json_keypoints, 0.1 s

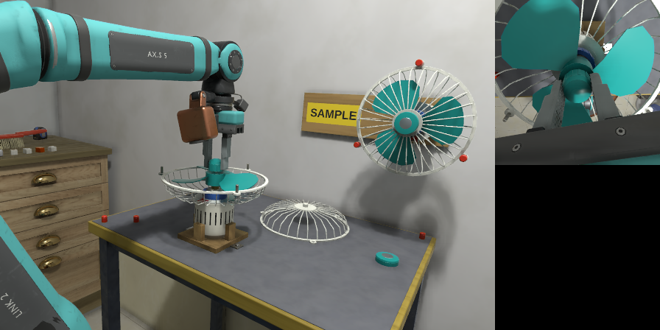R 355 -2 1033, 0 0 -100, 20 -98 0, 32. Camera -216 -491 1185, 80 56 -20, 58 -81 6
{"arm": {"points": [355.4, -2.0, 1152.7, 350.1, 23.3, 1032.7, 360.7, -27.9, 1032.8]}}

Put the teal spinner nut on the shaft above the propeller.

{"arm": {"points": [355.8, -2.0, 1152.2, 350.8, 20.6, 1032.3, 360.7, -24.2, 1032.2]}}
